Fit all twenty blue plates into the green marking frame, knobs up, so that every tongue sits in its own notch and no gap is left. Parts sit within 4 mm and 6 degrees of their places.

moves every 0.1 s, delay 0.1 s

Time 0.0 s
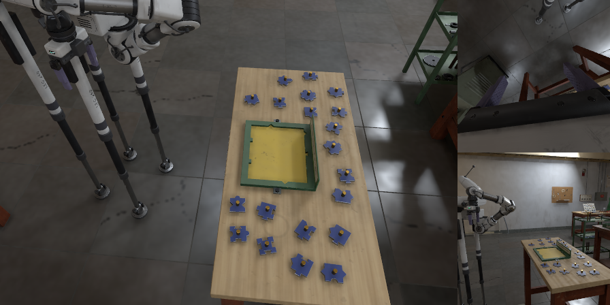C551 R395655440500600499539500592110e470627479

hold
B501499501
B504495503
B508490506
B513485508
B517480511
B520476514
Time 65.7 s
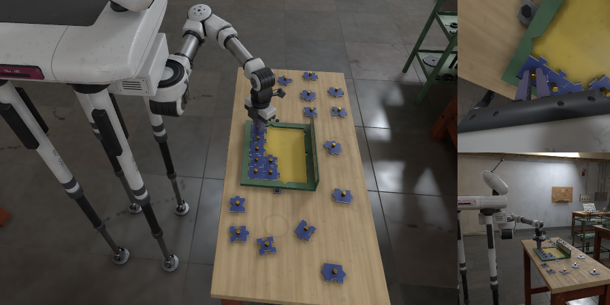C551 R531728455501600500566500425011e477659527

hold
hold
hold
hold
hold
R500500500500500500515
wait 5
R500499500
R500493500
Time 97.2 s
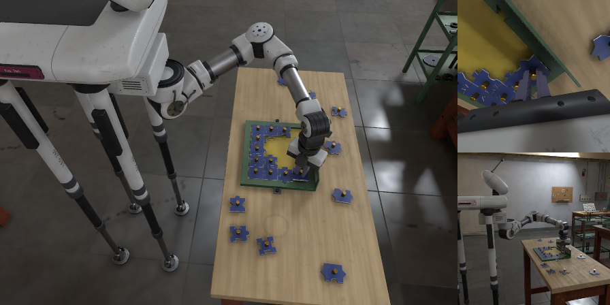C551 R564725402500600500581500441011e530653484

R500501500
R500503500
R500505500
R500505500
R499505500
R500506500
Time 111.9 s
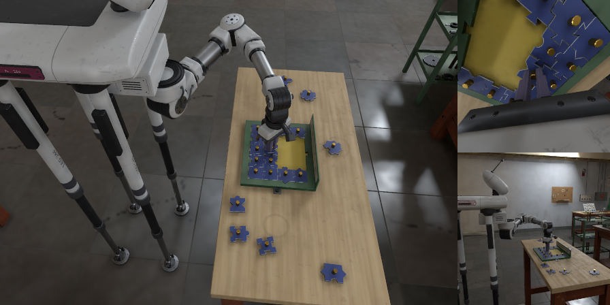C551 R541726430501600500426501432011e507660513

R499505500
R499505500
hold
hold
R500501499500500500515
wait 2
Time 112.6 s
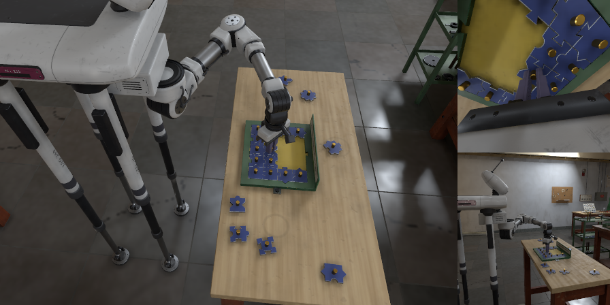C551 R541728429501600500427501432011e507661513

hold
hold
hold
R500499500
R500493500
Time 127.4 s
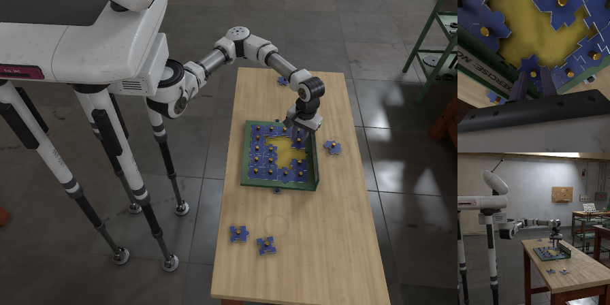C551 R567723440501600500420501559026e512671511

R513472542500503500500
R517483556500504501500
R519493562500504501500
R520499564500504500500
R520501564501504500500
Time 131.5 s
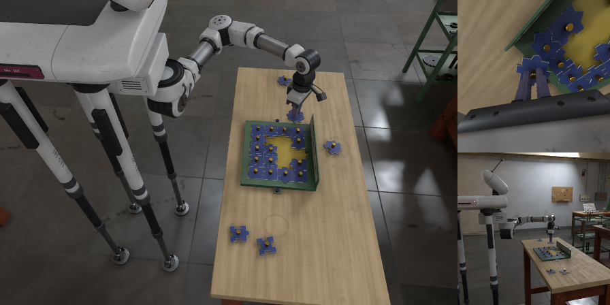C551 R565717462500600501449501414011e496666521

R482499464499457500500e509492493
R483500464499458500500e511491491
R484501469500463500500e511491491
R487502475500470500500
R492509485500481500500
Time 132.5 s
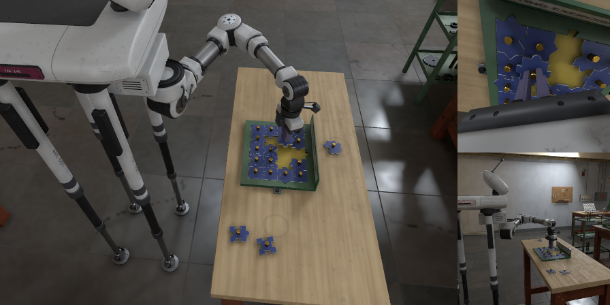C551 R555724441501600501533500406011e504662515

hold
hold
R499501500
R499503500
R499505500
R499505500
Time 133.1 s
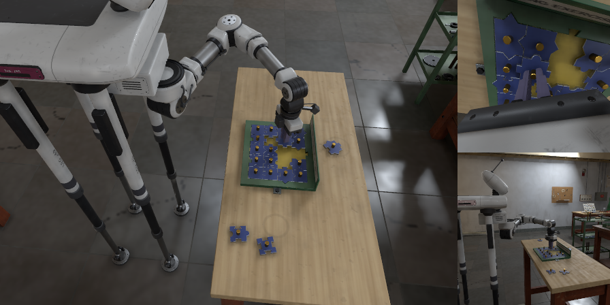C551 R554726441501600501533500406011e504663515

R500505500
R500505500
hold
hold
R500500500
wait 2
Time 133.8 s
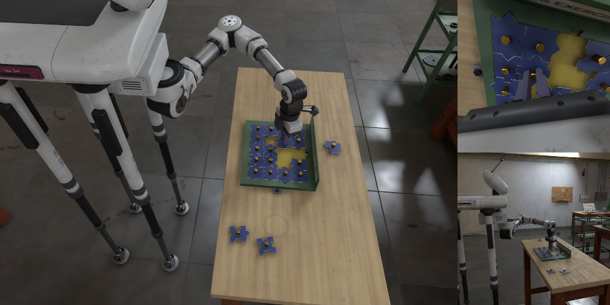C551 R554728441501600501533500406011e505664515

hold
R500500500500500500515
hold
hold
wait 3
R500498500
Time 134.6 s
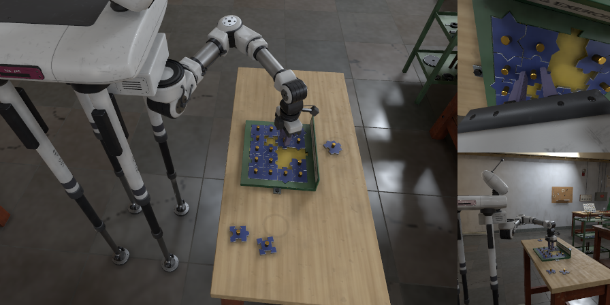C551 R554728441501600501533500406026e505663515

R500493500
R503485500
R511472499500502500500
R524464497500505500500
R541465495500508500500
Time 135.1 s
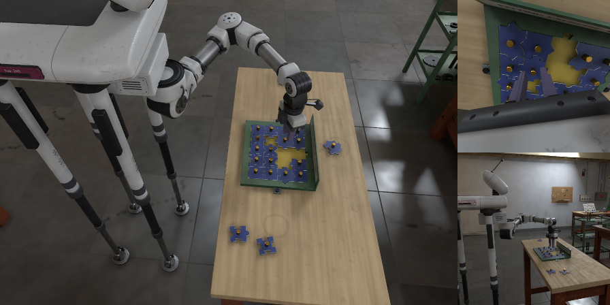C551 R558718440501600500531500405026e505660514

R554474493500510500500
R560487492500511500500
R560501493500512500500
R557515493500511500500
R547525495500509499500
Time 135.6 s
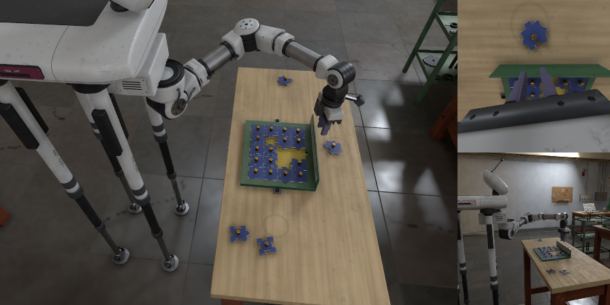C551 R587710437500600500512500401026e520658500

R530530497500506499500
R514528498500503499500
R505520499
R502511500
R500505501
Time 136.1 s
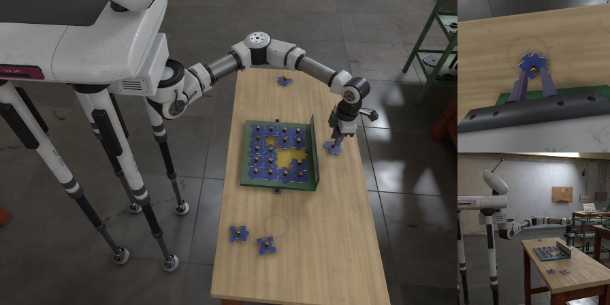C551 R598723436500600500504500400026e528666492

hold
hold
hold
R500507500
R500513500
R500514500
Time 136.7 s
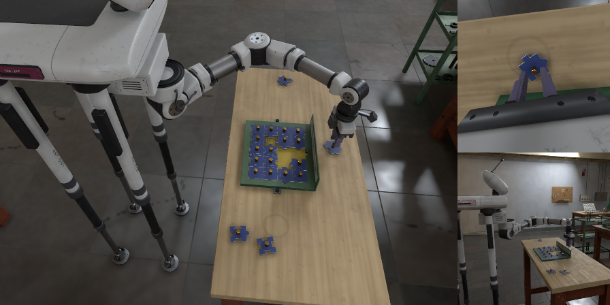C551 R598725436500600500504500400026e528667492

R500511500500500500474
R500506500
hold
hold
R500500500
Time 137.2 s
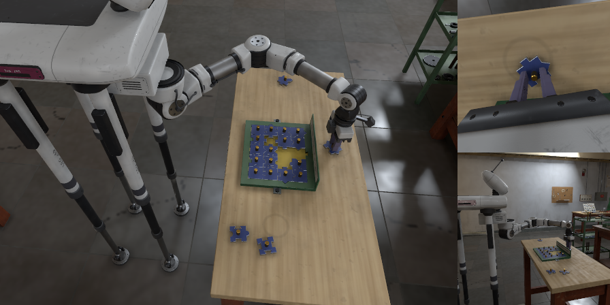C551 R598729436500600500505500400016e528669492

hold
R500499500
R500494500
R500486500
R498473499500503500500
R494463499500508500500
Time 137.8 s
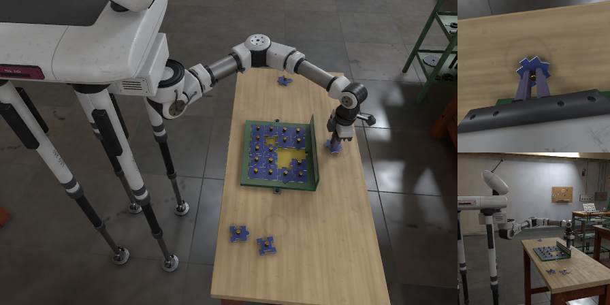C551 R598727436500600500504500400011e528667492

R485458498500519500500
R477461497500530500500e491487509
R472471495500537500500
R470483495500541500500
R469492495500543500500
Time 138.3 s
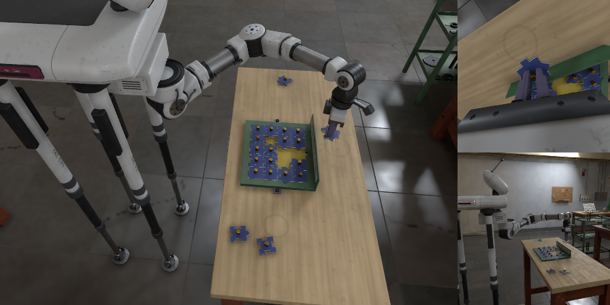C551 R589708434501600500463500407011e524660496

R468497495500543501500
R468500495500542501500
R468501495500542500500
R468506496500542500500
R469513495500542501500
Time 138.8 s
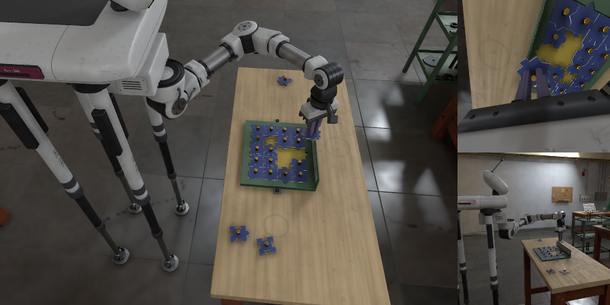C551 R572706431501600500407501463011e519662503

R469522495500542501500
R470529495500541500500
R475531496500533500500
R482528497500524501500
R490520499500514501500
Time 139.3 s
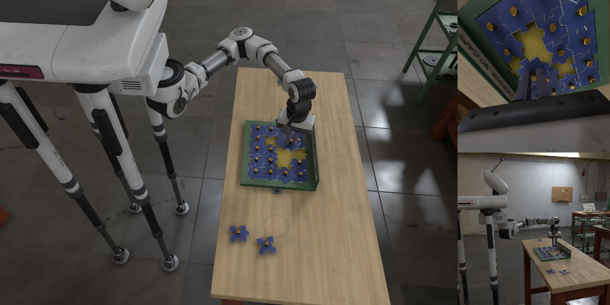C551 R556718429501600500407501536011e515671508

R496512499500505500500
hold
R500501500
hold
hold
R500501500
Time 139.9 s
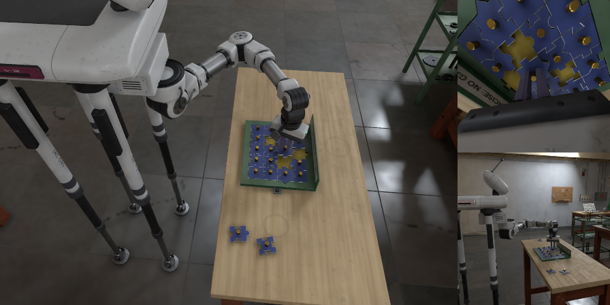C551 R553725428501600500412500547011e515675509

R500503499500499500500
R500504499
R500505500
R499505500
R499505500
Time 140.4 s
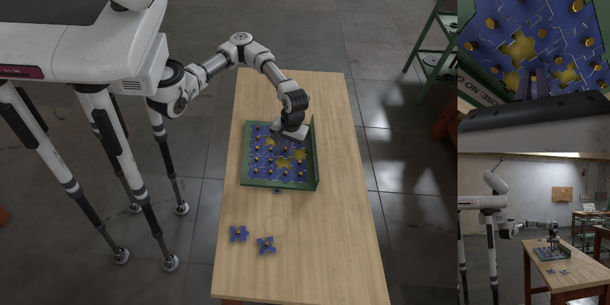C551 R554727428501600500411500546011e515676509

hold
hold
R500501500500500500515
hold
hold
hold
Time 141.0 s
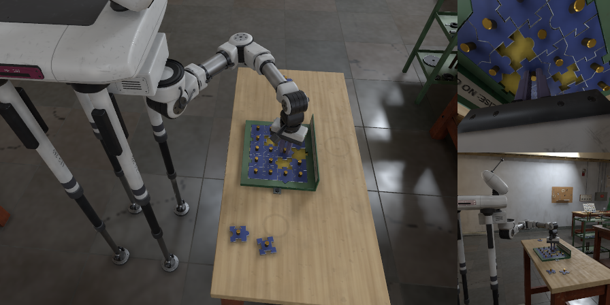C551 R553728428501600500411500546012e515676509

hold
hold
R500499500
R500494500
R500487499
R498479496
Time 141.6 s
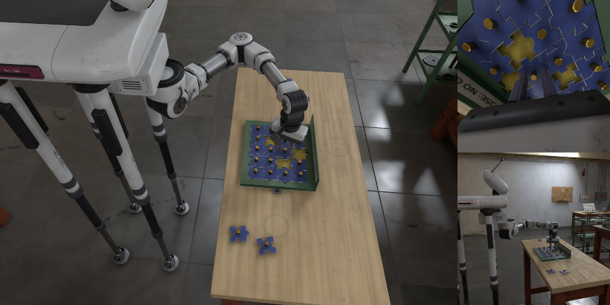C551 R553726428501600500411500546026e515676509

R494476490e506491494
R487483476500501500500
R479494462500502500500
R473499453500503500500
R471500448500503500500
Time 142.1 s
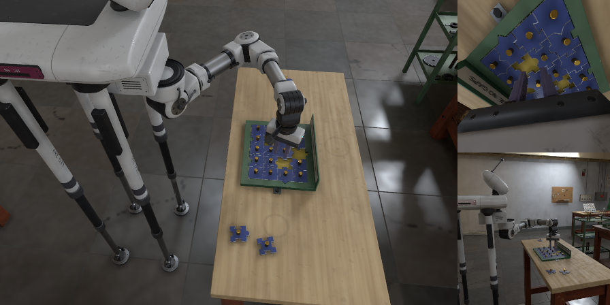C551 R546718415501600500412501548026e521671503

R470500446500503500500
R469501446500503500500
R469501447500503501500
R470500447499503501500
R471499446499503500500
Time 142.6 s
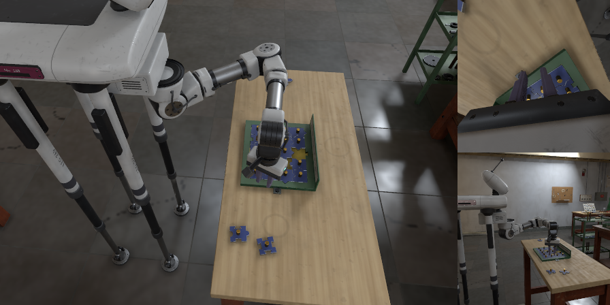C551 R530718386501600501415500553026e536667478

R470500446500504500500e515498439
R470500447500503500500
R471501449499503500500
R476506458
R483511470499502500500
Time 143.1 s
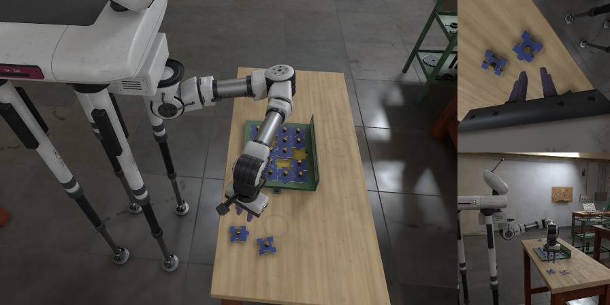C551 R514719357501600500418500558026e543664444

R491512484
R497510494
R500506499
hold
hold
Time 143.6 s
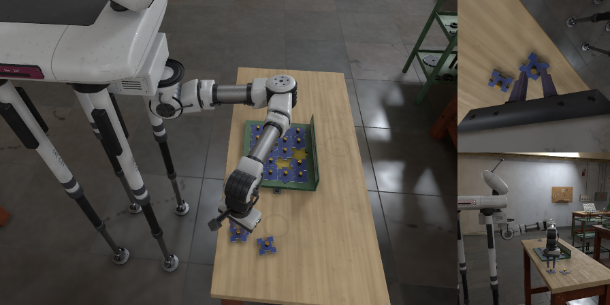C551 R511724351501600500419501559026e543666435

hold
R500506500
R500513500
R500514500
R500511500500500500474
hold
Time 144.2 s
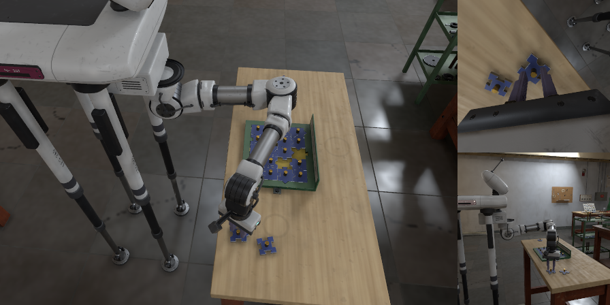C551 R511728351501600500419501559026e543668435

R500502500
hold
hold
hold
R500499500
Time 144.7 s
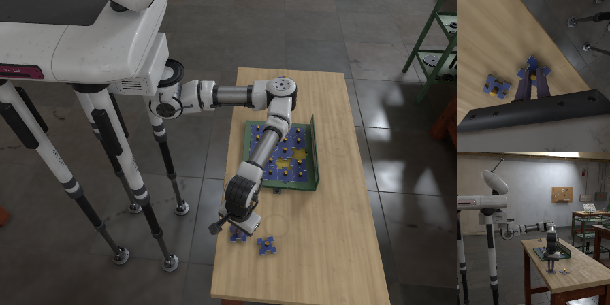C551 R511729351501600500419501559011e543669435

R501493501500498500500
R503485504500495500500
R508474512500485500500
R513466520500473500500
R517472527500464500500
